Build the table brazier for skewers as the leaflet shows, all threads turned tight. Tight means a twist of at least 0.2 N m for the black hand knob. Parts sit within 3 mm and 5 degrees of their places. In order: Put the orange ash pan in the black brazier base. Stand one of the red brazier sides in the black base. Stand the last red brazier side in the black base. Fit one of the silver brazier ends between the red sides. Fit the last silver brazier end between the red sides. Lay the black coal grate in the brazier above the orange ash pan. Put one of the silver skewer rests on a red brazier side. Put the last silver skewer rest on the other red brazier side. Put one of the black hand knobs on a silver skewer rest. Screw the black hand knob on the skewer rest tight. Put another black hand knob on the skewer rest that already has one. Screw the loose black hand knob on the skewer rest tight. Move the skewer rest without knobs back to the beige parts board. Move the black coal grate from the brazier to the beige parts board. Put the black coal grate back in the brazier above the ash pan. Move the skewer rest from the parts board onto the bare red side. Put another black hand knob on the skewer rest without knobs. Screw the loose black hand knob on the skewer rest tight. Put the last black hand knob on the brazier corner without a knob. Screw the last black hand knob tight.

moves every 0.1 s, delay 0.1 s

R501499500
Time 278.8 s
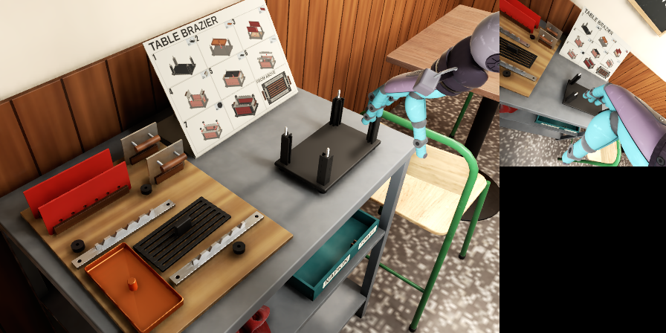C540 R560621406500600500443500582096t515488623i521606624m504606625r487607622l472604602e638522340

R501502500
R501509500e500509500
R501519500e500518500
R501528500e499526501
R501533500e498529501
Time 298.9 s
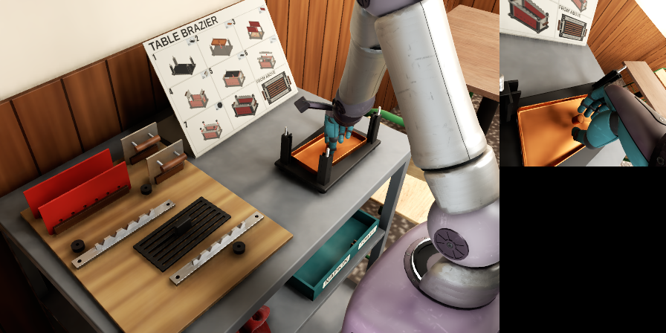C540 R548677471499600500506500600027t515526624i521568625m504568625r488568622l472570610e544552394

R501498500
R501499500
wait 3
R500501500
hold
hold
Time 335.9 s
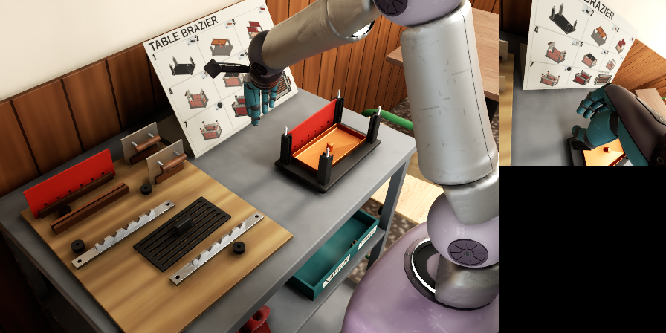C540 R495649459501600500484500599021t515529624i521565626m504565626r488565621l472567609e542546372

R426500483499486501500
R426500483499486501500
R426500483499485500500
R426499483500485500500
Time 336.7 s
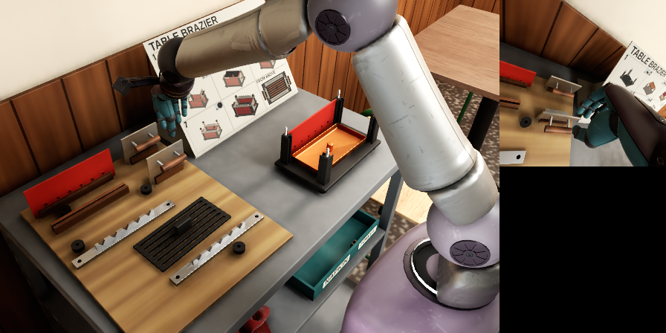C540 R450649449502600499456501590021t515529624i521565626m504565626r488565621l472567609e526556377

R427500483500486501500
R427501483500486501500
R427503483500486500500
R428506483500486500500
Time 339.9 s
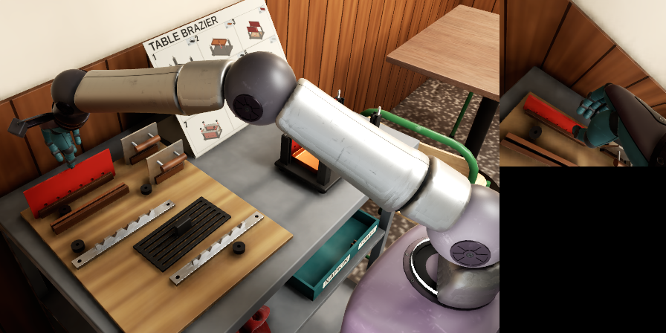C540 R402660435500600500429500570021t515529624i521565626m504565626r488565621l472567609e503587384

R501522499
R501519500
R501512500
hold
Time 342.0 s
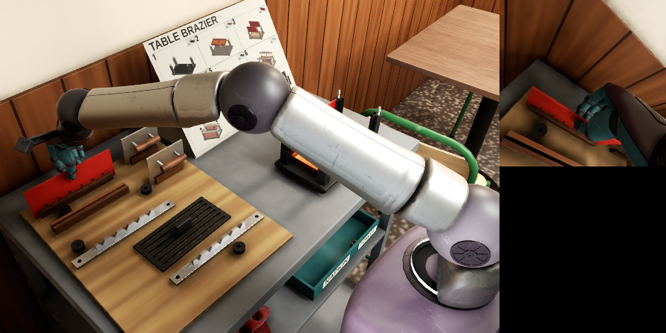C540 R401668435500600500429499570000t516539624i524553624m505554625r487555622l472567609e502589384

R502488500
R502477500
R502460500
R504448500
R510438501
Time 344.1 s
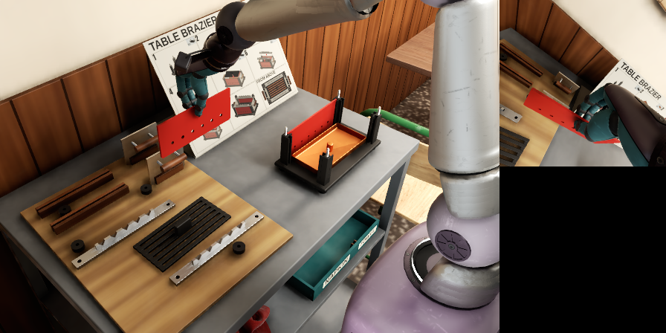C540 R477635448500600500428500569000t516539624i524552624m505554625r487555622l472567609e558542379

R578499511
R578499511
R578499511
R577499511
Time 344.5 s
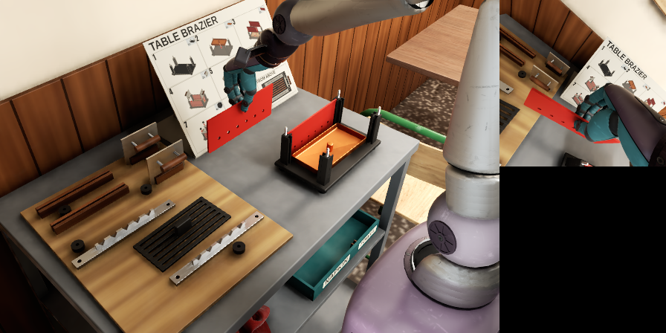C540 R501635452499600500428500569000t516539624i524552624m505554625r487555622l472567609e570539375

R577499511
R577499511500499500500
R578499511
R578499511
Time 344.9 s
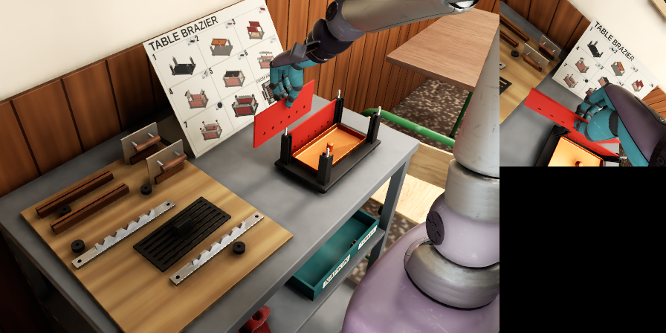C540 R524635456499600500427500569000t516539624i524552624m505554625r487555622l472567609e577538370

R577499510
R574500510500499499500
R569499509
R558499508
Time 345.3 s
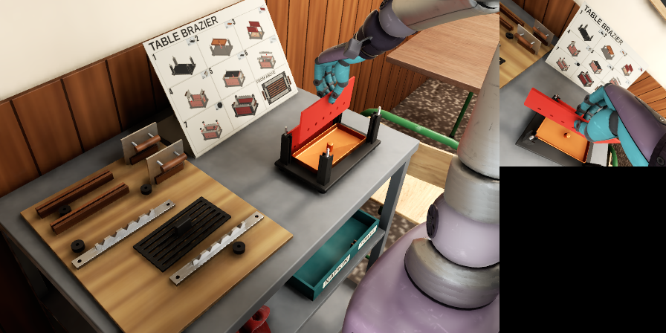C540 R544635459500600500427500568000t516539624i524552624m505554625r487555622l472567609e578538368

R545500506
R531504504
R521509502
R512514501
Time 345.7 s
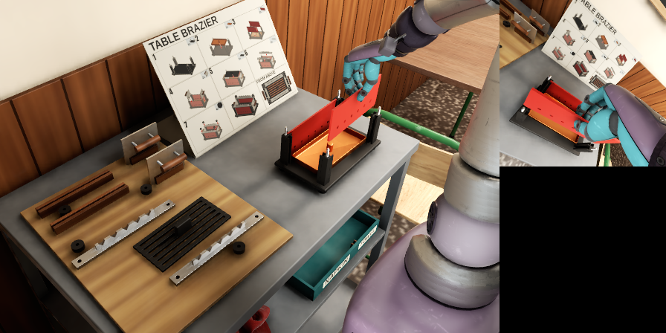C540 R558636461500600500427500568000t516539624i524552624m505554625r487555622l472567609e580538370

R506517500
R503514500
hold
hold
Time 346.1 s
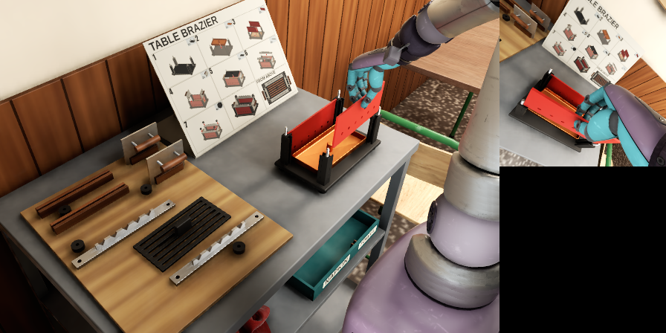C540 R560641462500600500427500568000t516539624i524552624m505554625r487555622l472567609e581539373

hold
R500499499
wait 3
R500499499
R499499499
hold
hold
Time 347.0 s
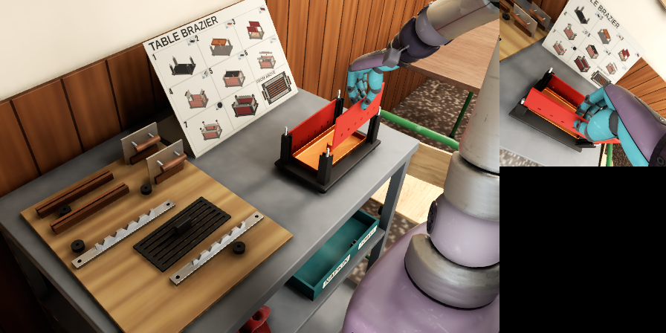C540 R560641462500600500427500568000t516539624i524552624m505554625r487555622l472567609e581539373

hold
R499501500501501499500
R499502502502503498500
R498503501504503496500
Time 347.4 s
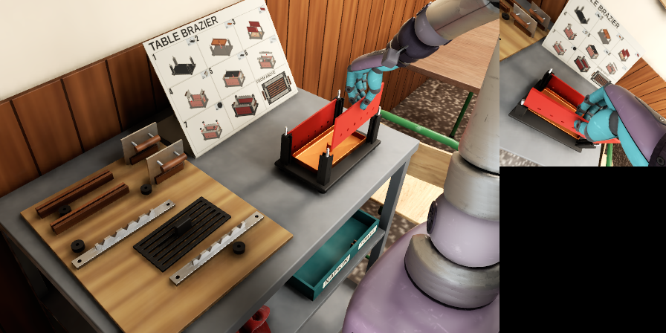C540 R559642462501600501427500569000t516539624i524552624m505554625r487555622l472567609e581539373

R498503499505502495500
R498504498
R499506498503500497500
R500508499
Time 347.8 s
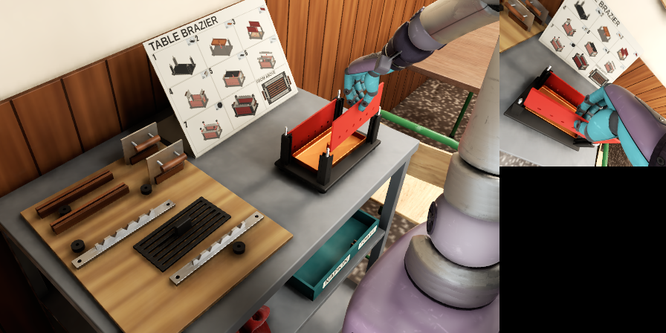C540 R559643462505600505428500570000t516539624i524552624m505554625r487555622l472567609e581539372

R500509499
R499507498
R498504496
R498503497499500501500
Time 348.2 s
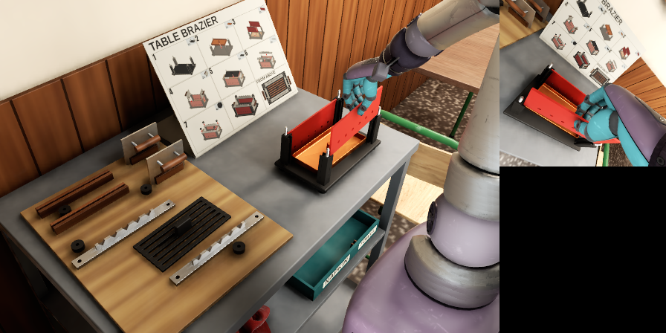C540 R558645462506600505428501570000t516539624i524552624m505554625r487555622l472567609e581539373

R500504499498500502500
R502507501497500503500
R503509502497500504500
R502507502497500503500
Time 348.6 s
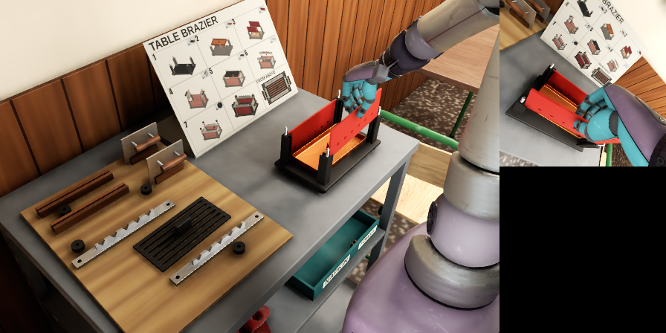C540 R558647461504600503428501570000t516539624i524552624m505554625r487555622l472567609e581539374

R501504501
hold
hold
hold
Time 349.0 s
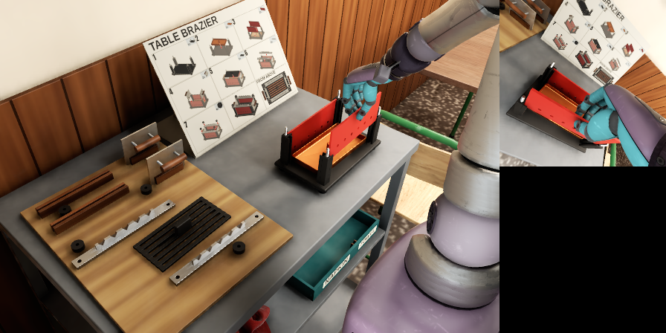C540 R559649462502600501428501570000t516539624i524552624m505554625r487555622l472567609e582540377

R501510499
R501522499
R502533500
R501537500
R501534500
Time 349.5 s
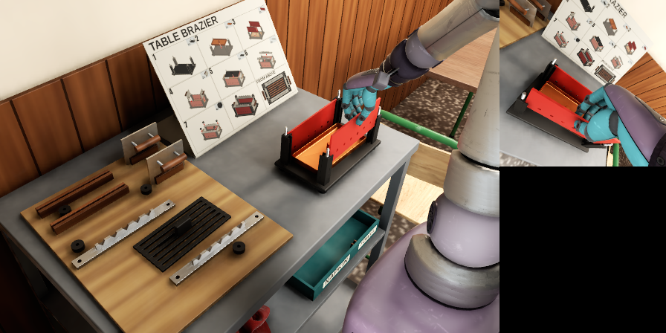C540 R559655462502600501428501570000t516539624i524552624m505554625r487555622l472567609e585542384

R501528500
R501521499
R501515499
hold
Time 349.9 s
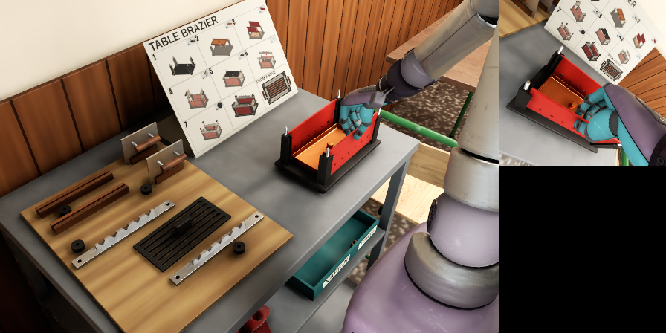C540 R559664462502600501428501570000t516539624i524552624m505554625r487555622l472567609e588544390

hold
hold
R500501499
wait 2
Rt499505499i499497499m499501500r500500499
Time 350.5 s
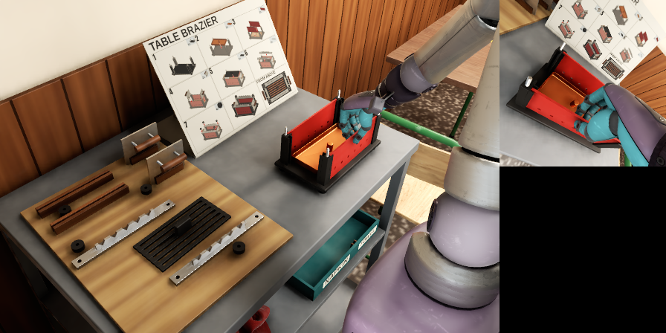C540 R559665462502600501428501570000t516538624i524552624m504554625r487555622l472567609e589545391

Rt500502500i499499500m500501500r500500499
Rt500499500i500501500r500501500l500501500
Rt500498500i501503500m501502500r500503501l500504500
Rt500496500i501505500m500505500r500505501l500506500
Rt500491499i501510500m500509500r500509500l500506500
Rt500493500i499508501l500501500
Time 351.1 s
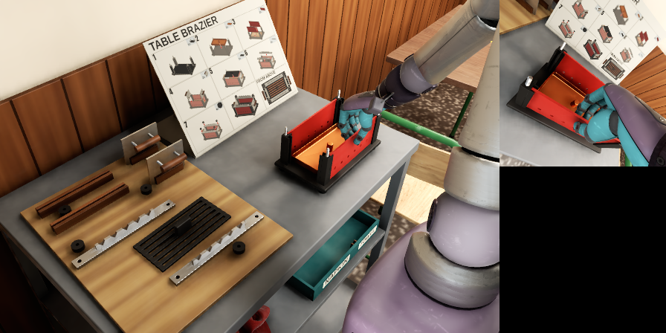C540 R559666462502600501428501570005t515536625i524555624m505557625r487558622l472571609e589545391

Rt500496500i498506501l500496500
Ri497502501l501494500
hold
hold
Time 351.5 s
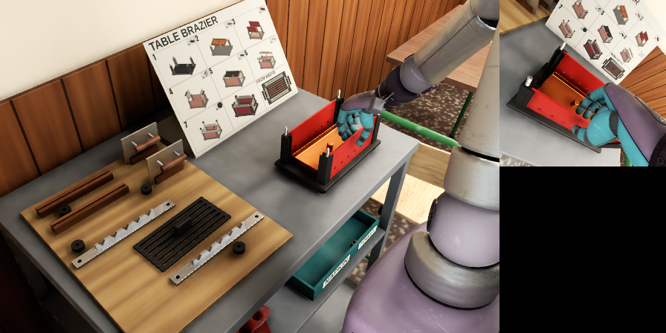C540 R559666462502600501428501570020t515529625i522564625m504564625r487565622l472569609e589545391

Rl500499500
R500497500
R500488499
R500478499
R501472499
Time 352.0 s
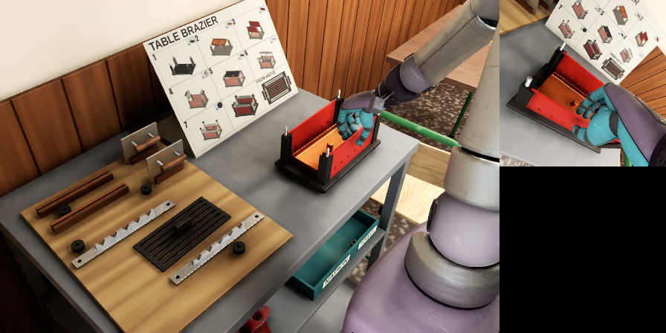C540 R559664462502600501428501570020t515529625i521564626m504564625r487565622l472567609e588544389

R501472499
R501479499
hold
hold
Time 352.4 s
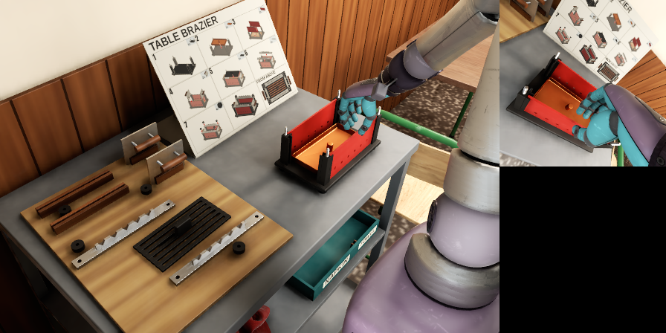C540 R559657462502600501428501570020t515529625i521564626m505564625r487565622l472567609e585542384

hold
hold
hold
Rt500499500i500503500
Rt499490501i500513502m500507501r500495497l500499500
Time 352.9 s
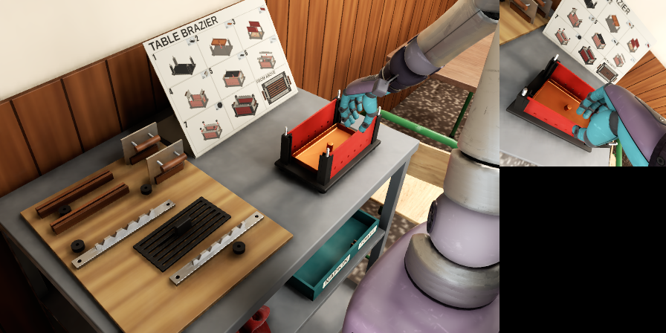C540 R559656462502600501428501570020t515529625i521564626m505564625r487565622l472567609e585541383

Rt499476502i501525503m500521503r501482484l503487495
Rt500465500i502535499m501529502r502474465l507474479
Rt501469498m502530500r503480455l507473461
Rt501480496i501517496m502524497r501494465l503487460
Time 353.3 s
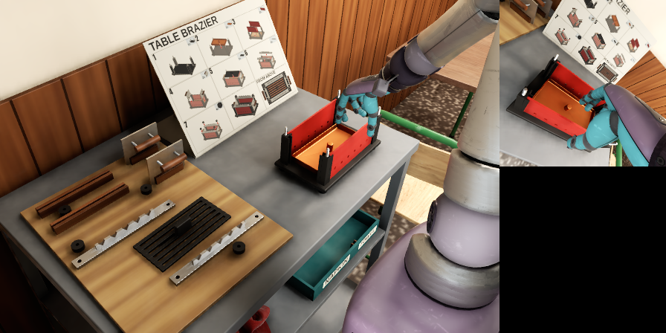C540 R559656462502600501428501570084t515497625i523599626m505592628r490539588l479541588e585541383

Rr500501480l500498475
Rr500501494l500501488
Rr500500498
R497494499t499514501i500488501m500488500r500500498l500500497
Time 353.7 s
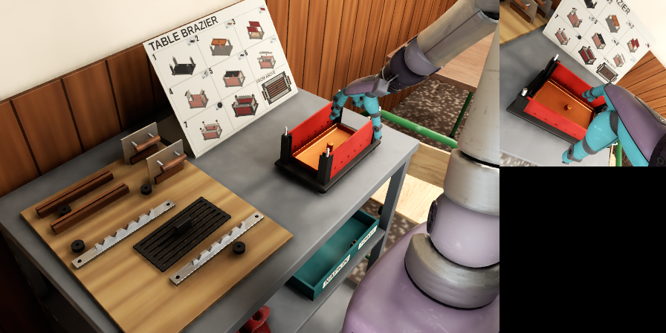C540 R559656462502600501428501570096t515488623i523606624m507606625r490540568l479539561e585541383

R492485499t500517501
R478479498t500516501i500487500m500488500
R460480496t500511500i500489500m500488500
R443485494t500507500i500490500m500488500
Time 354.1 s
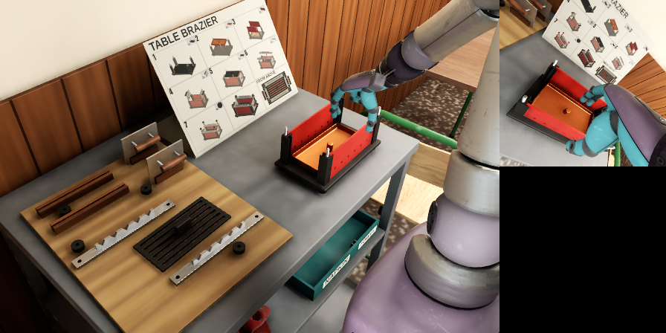C540 R556652462502600501428501570072t515505624i523592625m506593625r490540567l478539560e583541381

R432492493t500512500i500496501m500496500r500501498l501500499
R427496492t500502500i500497500m500497500r500500499l501500500
R426498492t500509499i500496499m500496499r500500499l500500499
R425499492500501501500t501516498i500490499m500490498r500500497l500500497
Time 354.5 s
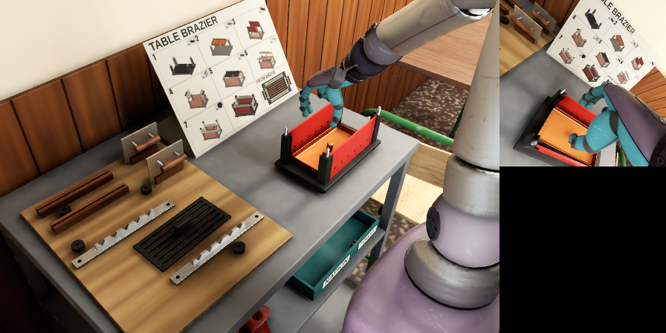C540 R533649459503600501428501570054t515514624i523583626m506584625r490540566l479539559e576540379

R425499492t500496500i501500500m500499500r500500501l500500501
R425499492r500500501l500500501
R425500492500500501500i500505500
R425499492
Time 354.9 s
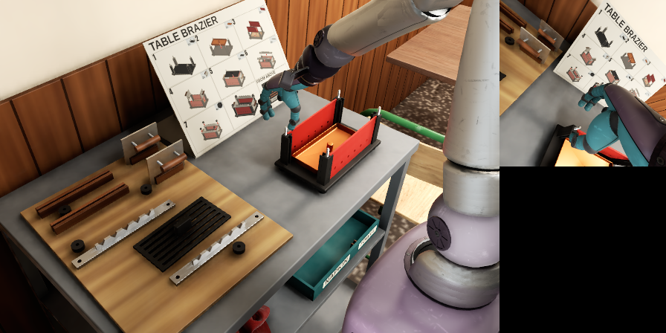C540 R513649457502600501429501570054t515513624i524582625m506582625r490540566l478539559e570541381

R425500492500500501500
R425500492
R425501492
R425502492
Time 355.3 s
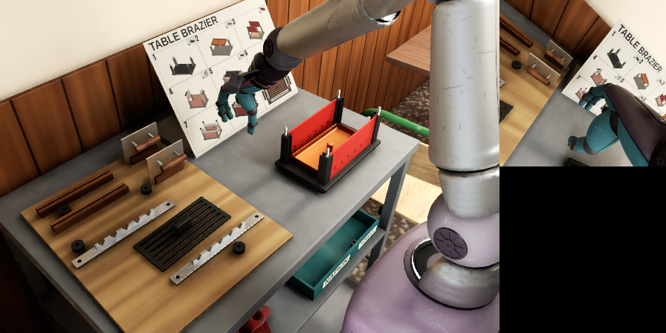C540 R487650455502600500429501570057t515511624i524583625m506583625r490540566l478539560e553544382

R425505492500500501500
R427510492
R431517492
R443522493
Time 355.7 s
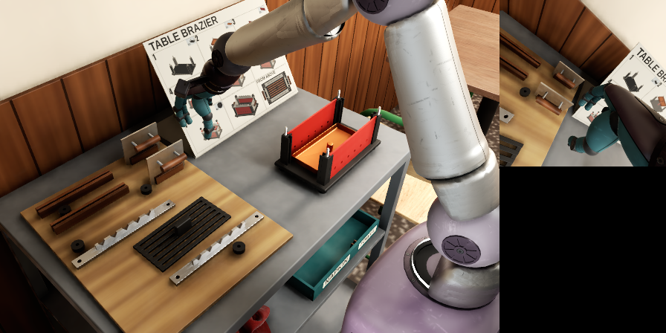C540 R467652452501600500429501570057t515511624i524583625m506583625r490540566l478539560e541549382

R459526495
R476523497
R489515499
hold
